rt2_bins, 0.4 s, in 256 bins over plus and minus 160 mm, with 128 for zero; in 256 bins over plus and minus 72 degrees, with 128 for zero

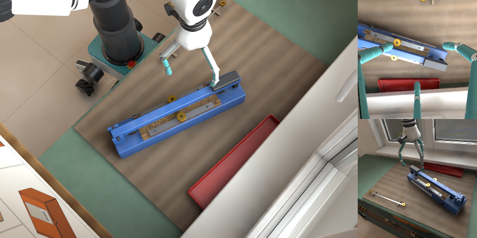R 529 -184 224, 0 0 -100, 67 74 0, 122, tips 0 -67 200, 59 34 200, -59 34 200. Base. Camera 818 -594 1136, -24 27 -93, 82 57 -5

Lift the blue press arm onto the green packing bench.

0 130 97 121 128 128 109 126 128 139 128 118 123 128 138 122 128 128 128 128
